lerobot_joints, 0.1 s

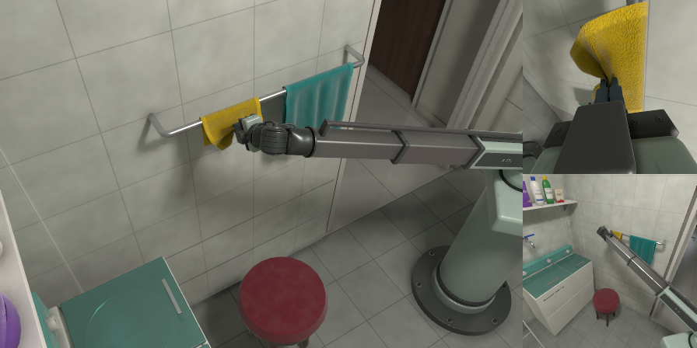R joints -31 108 271 271 -57 -88 -23, 1030 379 1220, 61 -61 -50, 35 -35 87, 7. Camera 728 1354 2172, 15 -64 -75, -97 -25 2
{"j1.pos": -31.2, "j2.pos": 108.4, "j3.pos": 271.3, "j4.pos": 271.3, "j5.pos": -57.5, "j6.pos": -87.9, "j7.pos": -22.7, "grip.pos": 7}

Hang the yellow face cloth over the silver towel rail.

{"j1.pos": -31.1, "j2.pos": 108.2, "j3.pos": 271.4, "j4.pos": 271.4, "j5.pos": -57.2, "j6.pos": -87.8, "j7.pos": -22.7, "grip.pos": 6}
